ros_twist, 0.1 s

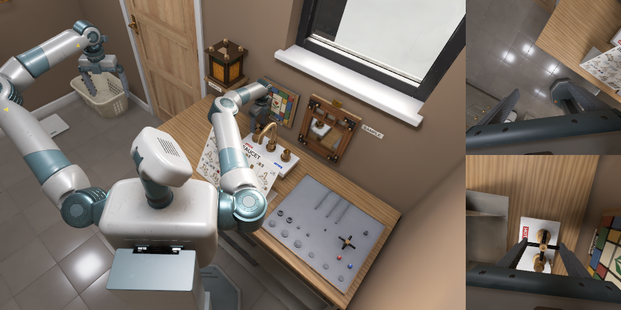R 771 -326 177, 0 0 -100, 75 -66 0, 83. L 605 323 514, 0 0 -100, 0 -100 0, 128. Base. Camera -328 -185 1279, 63 -1 -78, 2 -100 2

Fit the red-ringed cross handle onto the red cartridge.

right_twist: {linear: {x: 0.001, y: -0.001, z: -0.031}, angular: {x: 0.00, y: 0.00, z: 0.00}}
right_gripper: {position: 0.073}
left_twist: {linear: {x: 0.000, y: 0.000, z: 0.000}, angular: {x: 0.00, y: 0.00, z: 0.00}}
left_gripper: {position: 0.128}
cmd_vel: {linear: {x: 0.000, y: 0.000}, angular: {z: 0.00}}
